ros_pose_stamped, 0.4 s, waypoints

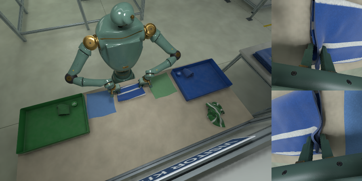R 335 -133 18, 2 33 -95, -7 -94 -33, 18. L 343 97 18, -2 -33 -94, -7 -94 33, 18. Base. Camera 878 -188 1094, -42 18 -89, 33 94 4
right_pose: {position: {x: 0.3353, y: -0.1334, z: 0.0176}, orientation: {x: -0.986, y: 0.034, z: -0.007, w: 0.166}}
right_gripper: {position: 0.0177}
left_pose: {position: {x: 0.3426, y: 0.0970, z: 0.0176}, orientation: {x: 0.985, y: -0.035, z: -0.006, w: 0.167}}
left_gripper: {position: 0.0175}
base: {forward: 0.0000, left: 0.0000, turn_left: 0.000}

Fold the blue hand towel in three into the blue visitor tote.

right_pose: {position: {x: 0.3360, y: -0.1315, z: 0.0156}, orientation: {x: -0.985, y: 0.035, z: -0.006, w: 0.169}}
right_gripper: {position: 0.0097}
left_pose: {position: {x: 0.3423, y: 0.0950, z: 0.0155}, orientation: {x: 0.985, y: -0.035, z: -0.007, w: 0.171}}
left_gripper: {position: 0.0092}
base: {forward: 0.0000, left: 0.0004, turn_left: 0.000}
